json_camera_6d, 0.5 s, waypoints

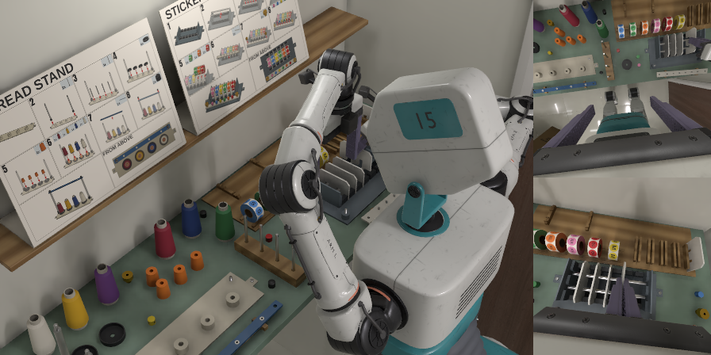R 245 -73 2043, -34 47 81, 64 -51 57, 3. L 141 -17 1589, 2 75 66, 64 -52 57, 128. Base. Camera 1382, -2 -75 -66
{"right": {"position": [0.245, -0.073, 2.043], "rotation": [-0.685, -0.717, 0.129, 0.644, -0.513, 0.567], "gripper": 0.003}, "left": {"position": [0.141, -0.017, 1.589], "rotation": [-0.768, -0.410, 0.492, 0.640, -0.518, 0.568], "gripper": 0.128}, "base": [0.000, 0.000, 0.000]}

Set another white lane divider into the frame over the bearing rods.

{"right": {"position": [0.246, -0.061, 2.055], "rotation": [-0.691, -0.712, 0.122, 0.639, -0.523, 0.565], "gripper": 0.000}, "left": {"position": [0.141, -0.017, 1.589], "rotation": [-0.768, -0.410, 0.492, 0.640, -0.518, 0.568], "gripper": 0.128}, "base": [0.000, 0.000, 0.000]}
